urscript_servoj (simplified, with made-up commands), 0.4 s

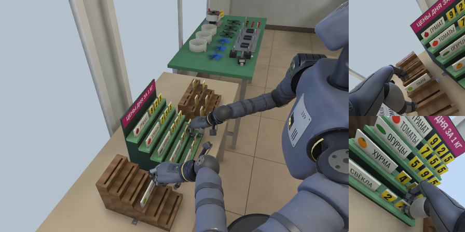R joints -1 39 -28 118 -1 -69 48, 457 -263 868, 8 -11 -99, 99 -12 10, 1, tips 15 39 124, 23 55 125, 7 55 125, -10 43 56, -22 42 51. L joints 67 47 -92 125 16 -72 84, 508 118 1005, 24 -4 -97, -96 12 -24, 63, tips 15 -8 124, 23 -85 125, 7 -86 125, -10 -40 66, -21 -39 59. Torso joints 803. Base. Camera 333 587 1729, 20 -74 -64, -97 -23 -4
right: servoj([-0.0151, 0.6795, -0.4804, 2.0532, -0.0212, -1.2076, 0.8363])
right: rq_move(253)
right: set_thumb([0.015, 0.039, 0.124])
right: set_index([0.023, 0.055, 0.125])
right: set_middle([0.007, 0.055, 0.125])
right: set_ring([-0.010, 0.043, 0.056])
right: set_little([-0.022, 0.042, 0.051])
left: servoj([1.1680, 0.8199, -1.5993, 2.1877, 0.2747, -1.2649, 1.4584])
left: rq_move(88)
left: set_thumb([0.015, -0.008, 0.124])
left: set_index([0.023, -0.085, 0.125])
left: set_middle([0.007, -0.086, 0.125])
left: set_ring([-0.010, -0.040, 0.066])
left: set_little([-0.021, -0.039, 0.059])
set_torso([0.803])
set_base([0.000, 0.000, 0.0000])

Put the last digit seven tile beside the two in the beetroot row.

right: servoj([-0.0207, 0.6734, -0.4845, 2.0405, -0.0334, -1.1939, 0.8407])
right: rq_move(255)
right: set_thumb([0.017, 0.057, 0.117])
right: set_index([0.022, 0.047, 0.122])
right: set_middle([0.006, 0.047, 0.121])
right: set_little([-0.021, 0.041, 0.051])
left: set_index([0.023, -0.086, 0.125])
